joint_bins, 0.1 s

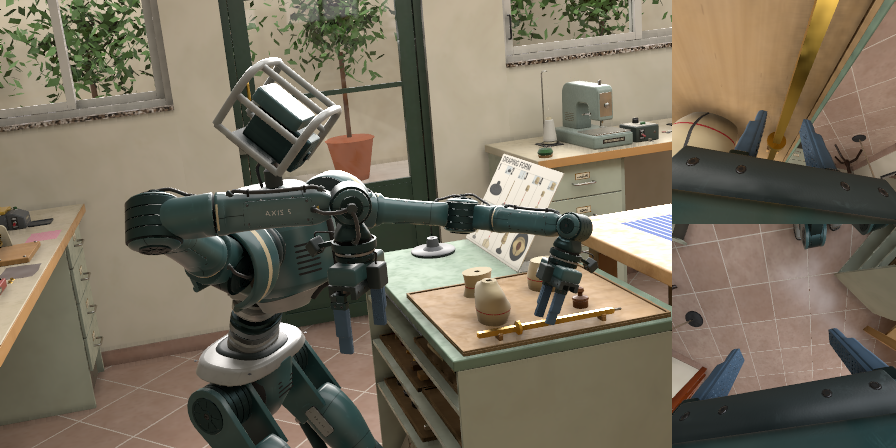R joints -21 122 32 108 120 -87 32, 392 -344 249, 0 0 -100, 0 100 0, 110. L joints 73 41 -71 63 95 -102 -119, 515 288 44, -29 -25 -92, 64 -76 0, 44. Torso joints 331. Base. Camera 951 -1380 714, -48 85 -24, 88 47 -11

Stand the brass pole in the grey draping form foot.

128 128 128 128 128 128 128 255 127 127 128 127 127 129 127 101 128 128 128 128
